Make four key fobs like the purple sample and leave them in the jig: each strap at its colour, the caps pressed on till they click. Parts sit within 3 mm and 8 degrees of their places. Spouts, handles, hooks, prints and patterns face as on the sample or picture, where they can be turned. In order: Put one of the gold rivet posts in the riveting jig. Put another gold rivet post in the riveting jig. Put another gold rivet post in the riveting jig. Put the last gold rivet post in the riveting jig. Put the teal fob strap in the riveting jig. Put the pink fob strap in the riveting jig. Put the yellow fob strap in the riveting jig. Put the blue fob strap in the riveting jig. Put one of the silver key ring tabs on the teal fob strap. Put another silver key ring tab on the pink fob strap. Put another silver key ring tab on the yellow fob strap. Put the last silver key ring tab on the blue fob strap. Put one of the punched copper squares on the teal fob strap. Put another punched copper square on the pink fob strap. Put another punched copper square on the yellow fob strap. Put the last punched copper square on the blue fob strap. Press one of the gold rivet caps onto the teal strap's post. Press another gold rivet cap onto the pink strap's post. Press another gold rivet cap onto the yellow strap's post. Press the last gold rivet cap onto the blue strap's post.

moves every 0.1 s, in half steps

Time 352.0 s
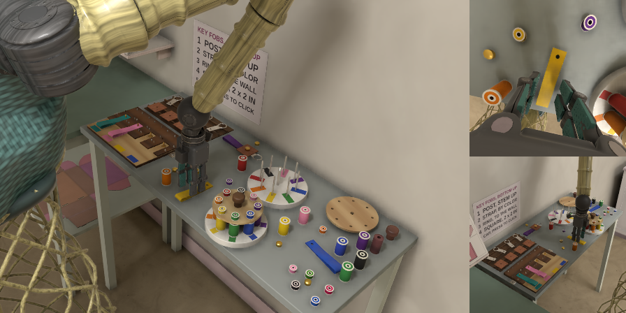C535 R485719527500600500568500426039e537555509

R500518500
R500508500
hold
hold
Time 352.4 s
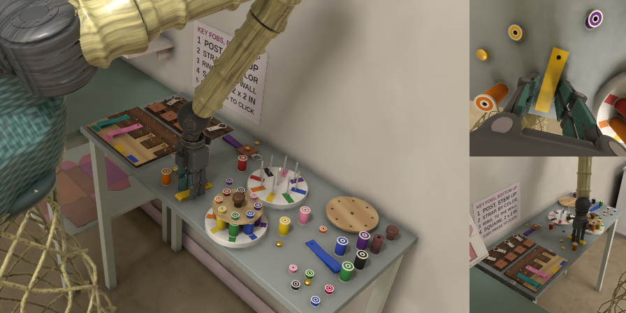C535 R485722527500600500568500426039e538557510

R498500499500500500486
hold
hold
hold
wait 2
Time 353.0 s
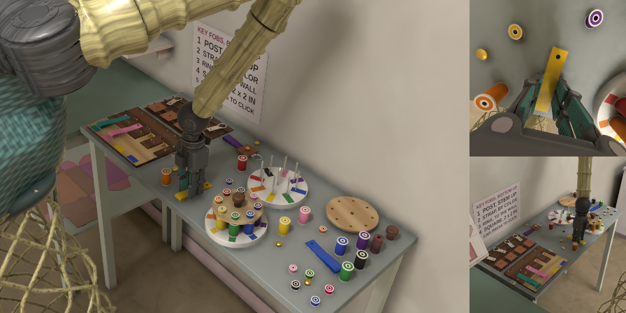C535 R485722527500600500568500426026e538558509

R500488500
R499474502
R492456511
R481442523
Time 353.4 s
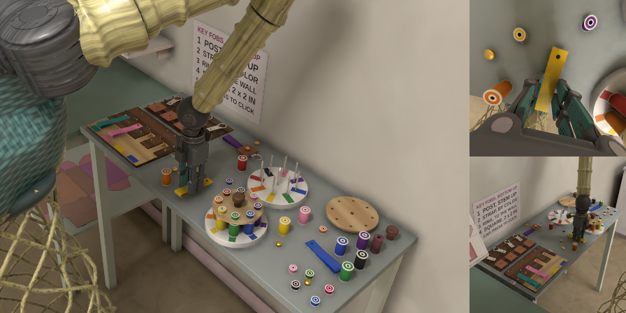C535 R484717528500600500568500426026e536552509

R459440547e443434545
R437448573e421442571
R421466591e410460586
R417480598500498500500e409478585
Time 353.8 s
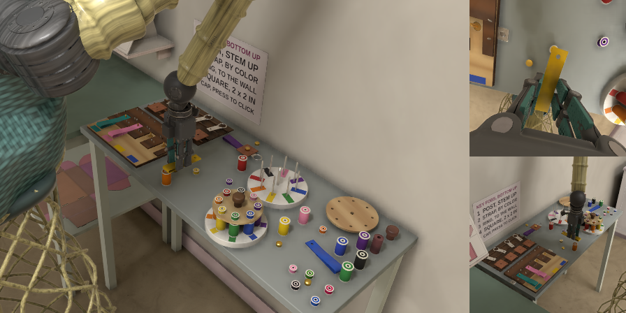C535 R473706542500600500568500426026e522540522

R414490598e412492580
R417494598e419500570
R417500598e427512563
R415506599e433522558
